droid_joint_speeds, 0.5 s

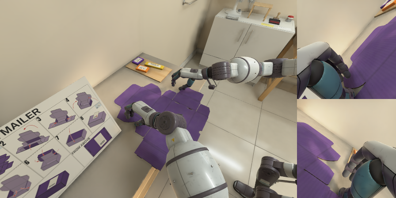R joints 69 34 -55 109 7 -64 55, 800 -56 829, 37 5 -93, 92 14 38, 27, tips 22 35 153, 29 82 155, 6 82 155. L joints 66 49 -45 101 15 -48 36, 861 295 831, 44 15 -89, -89 24 -40, 27, tips 22 -34 154, 30 -82 155, 6 -82 154. Torso joints 415. Base. Camera 581 588 1416, 38 -56 -74, -82 -58 2

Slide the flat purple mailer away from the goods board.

[0.14, 0.05, -0.02, 0.02, 0.35, 0.09, -0.25, 0.59, 0.002, -0.003, -0.002, 0.000, 0.016, 0.000, 0.000, 0.015, -0.001, -0.10, 0.15, 0.08, 0.27, -0.03, -0.02, 0.15, 0.76, -0.004, -0.015, -0.003, 0.000, 0.000, 0.000, 0.000, 0.000, 0.000, -0.001, 0.000, 0.000, 0.000]
